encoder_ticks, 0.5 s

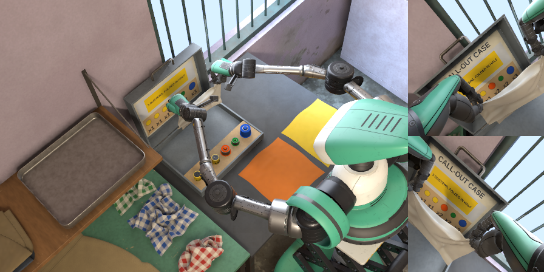R joints 93 20 -82 61 -132 48 -136, 763 -68 228, 30 5 -95, 94 15 30, 0, tips 16 37 123, 22 46 124, 6 43 124, -10 43 56, -22 42 51. L joints 89 28 -75 64 49 -47 37, 764 131 227, 31 -6 -95, -94 13 -31, 0, tips 16 -34 123, 22 -45 124, 6 -42 123, -10 -43 56, -22 -42 51. Torso joints 219. Base. Camera -218 755 1751, 45 -33 -83, -70 -71 -10
3110,2278,1115,2738,546,2590,496,0,16,37,123,22,46,124,6,43,124,-10,43,56,-22,42,51,3061,2368,1193,2782,2601,1516,2471,0,16,-34,123,22,-45,124,6,-42,123,-10,-43,56,-22,-42,51,219,0,0,2048

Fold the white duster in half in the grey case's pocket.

3103,2137,1102,2556,509,2515,503,0,18,61,112,19,34,119,4,34,118,-10,43,56,-21,42,51,3040,2375,1209,2693,2629,1612,2380,0,18,-59,113,19,-34,118,4,-34,118,-10,-43,56,-21,-42,51,219,0,0,2048
